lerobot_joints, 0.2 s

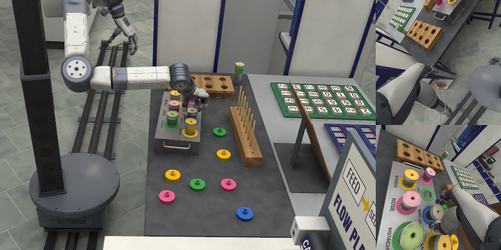R joints -15 47 17 94 77 -64 -50, 428 -468 108, 3 1 -100, 82 57 3, 55, tips 15 12 124, 24 82 125, 6 82 125, -10 41 66, -21 40 59. L joints 14 36 -61 139 18 -94 37, 267 83 130, -23 18 -96, -78 55 29, 96, tips 15 12 123, 21 -106 124, 4 -106 125, -13 -107 122, -28 -104 102. Torso joints 850. Base. Camera -42 -1690 953, 29 77 -57, 95 -30 7
{"right_j1.pos": -14.5, "right_j2.pos": 47.2, "right_j3.pos": 17.5, "right_j4.pos": 94.2, "right_j5.pos": 77.0, "right_j6.pos": -63.9, "right_j7.pos": -50.0, "right_grip.pos": 57, "right_thumb_x.pos": 14.8, "right_thumb_y.pos": 11.8, "right_thumb_z.pos": 124.4, "right_index_x.pos": 24.1, "right_index_y.pos": 81.5, "right_index_z.pos": 125.0, "right_middle_x.pos": 6.1, "right_middle_y.pos": 81.7, "right_middle_z.pos": 125.3, "right_ring_x.pos": -9.9, "right_ring_y.pos": 40.6, "right_ring_z.pos": 66.1, "right_little_x.pos": -21.2, "right_little_y.pos": 39.7, "right_little_z.pos": 59.0, "left_j1.pos": 14.0, "left_j2.pos": 36.1, "left_j3.pos": -61.1, "left_j4.pos": 138.6, "left_j5.pos": 18.0, "left_j6.pos": -94.2, "left_j7.pos": 36.9, "left_grip.pos": 100, "left_thumb_x.pos": 15.1, "left_thumb_y.pos": 12.0, "left_thumb_z.pos": 123.1, "left_index_x.pos": 21.1, "left_index_y.pos": -105.7, "left_index_z.pos": 124.2, "left_middle_x.pos": 4.0, "left_middle_y.pos": -106.2, "left_middle_z.pos": 125.3, "left_ring_x.pos": -12.6, "left_ring_y.pos": -106.9, "left_ring_z.pos": 121.5, "left_little_x.pos": -28.2, "left_little_y.pos": -104.4, "left_little_z.pos": 102.2, "t1.pos": 850.3, "forward.pos": 0.0, "left.pos": 0.0, "turn_left.pos": 0.0}

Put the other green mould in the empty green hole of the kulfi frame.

{"right_j1.pos": -14.9, "right_j2.pos": 49.3, "right_j3.pos": 19.4, "right_j4.pos": 97.5, "right_j5.pos": 77.7, "right_j6.pos": -66.1, "right_j7.pos": -46.4, "right_grip.pos": 58, "right_thumb_x.pos": 14.9, "right_thumb_y.pos": 11.3, "right_thumb_z.pos": 124.3, "right_index_x.pos": 24.1, "right_index_y.pos": 81.6, "right_index_z.pos": 125.0, "right_middle_x.pos": 6.0, "right_middle_y.pos": 81.7, "right_middle_z.pos": 125.3, "right_ring_x.pos": -10.0, "right_ring_y.pos": 40.8, "right_ring_z.pos": 65.7, "right_little_x.pos": -21.3, "right_little_y.pos": 38.8, "right_little_z.pos": 59.7, "left_j1.pos": 14.0, "left_j2.pos": 36.1, "left_j3.pos": -61.0, "left_j4.pos": 138.6, "left_j5.pos": 18.1, "left_j6.pos": -94.2, "left_j7.pos": 36.9, "left_grip.pos": 100, "left_thumb_x.pos": 15.1, "left_thumb_y.pos": 12.0, "left_thumb_z.pos": 123.1, "left_index_x.pos": 21.1, "left_index_y.pos": -105.6, "left_index_z.pos": 124.2, "left_middle_x.pos": 4.0, "left_middle_y.pos": -106.2, "left_middle_z.pos": 125.3, "left_ring_x.pos": -12.6, "left_ring_y.pos": -106.9, "left_ring_z.pos": 121.5, "left_little_x.pos": -28.2, "left_little_y.pos": -104.4, "left_little_z.pos": 102.2, "t1.pos": 850.4, "forward.pos": 0.0, "left.pos": 0.0, "turn_left.pos": 0.0}
